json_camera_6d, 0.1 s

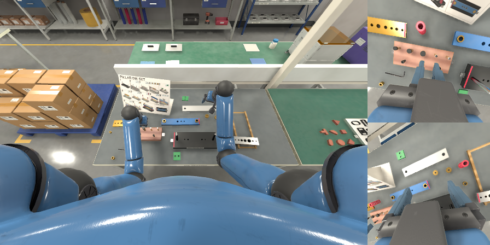R 172 -124 765, -4 11 99, 97 22 2, 94. L -264 16 800, -4 27 96, 100 2 4, 24. Base. Head 0 60. Camera 848, 0 -50 -87
{"right": {"position": [0.172, -0.124, 0.765], "rotation": [0.219, -0.969, 0.114, 0.975, 0.222, 0.017], "gripper": 0.094}, "left": {"position": [-0.264, 0.016, 0.800], "rotation": [0.005, -0.962, 0.273, 0.999, 0.015, 0.037], "gripper": 0.024}, "base": [0.000, 0.000, 0.000], "head": [0.002, 1.048]}

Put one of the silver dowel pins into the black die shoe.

{"right": {"position": [0.218, -0.095, 0.762], "rotation": [0.267, -0.958, 0.104, 0.964, 0.265, -0.027], "gripper": 0.094}, "left": {"position": [-0.218, 0.008, 0.815], "rotation": [-0.002, -0.925, 0.380, 1.000, 0.000, 0.006], "gripper": 0.024}, "base": [0.000, 0.000, 0.000], "head": [0.002, 1.048]}
